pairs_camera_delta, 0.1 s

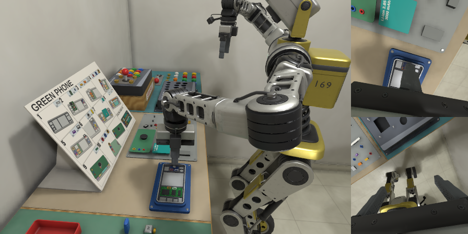R 223 -294 1034, -2 88 47, 37 -43 82, 110. L -2 137 716, -2 88 47, 100 2 0, 0. Base. Camera 496, 2 -88 -47

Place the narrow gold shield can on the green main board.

R: position x=-1 y=+0 z=+0 | L: position x=+5 y=-16 z=+21 rotation rx=+0.2 ry=-7.9 rz=-4.2 grip=+31 | base forward=+0 left=+0 turn_left=+0.0
